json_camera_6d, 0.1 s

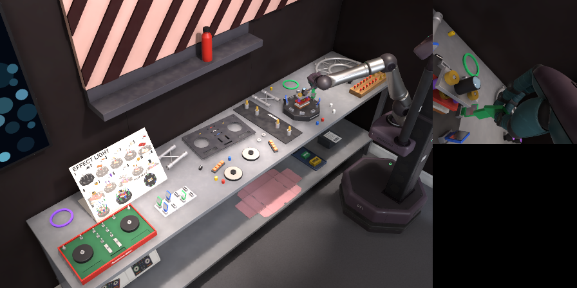R 576 -339 2431, 32 32 89, -44 -78 44, 1, tips 15 38 124, 24 55 126, 6 55 126, -10 42 56, -22 42 51. Base. Camera 1588, -1 -75 -67
{"arm": {"position": [0.576, -0.339, 2.431], "rotation": [-0.841, 0.530, 0.109, -0.436, -0.783, 0.443], "gripper": 0.001, "thumb": [0.015, 0.038, 0.124], "index": [0.024, 0.055, 0.126], "middle": [0.006, 0.055, 0.126], "ring": [-0.010, 0.042, 0.056], "little": [-0.022, 0.042, 0.051]}, "base": [0.000, 0.000, 0.000]}

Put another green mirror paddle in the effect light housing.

{"arm": {"position": [0.588, -0.266, 2.447], "rotation": [-0.782, 0.623, 0.005, -0.573, -0.723, 0.385], "gripper": 0.000, "thumb": [0.016, 0.052, 0.119], "index": [0.022, 0.047, 0.123], "middle": [0.005, 0.048, 0.122], "ring": [-0.010, 0.042, 0.056], "little": [-0.021, 0.042, 0.051]}, "base": [0.000, 0.000, 0.000]}
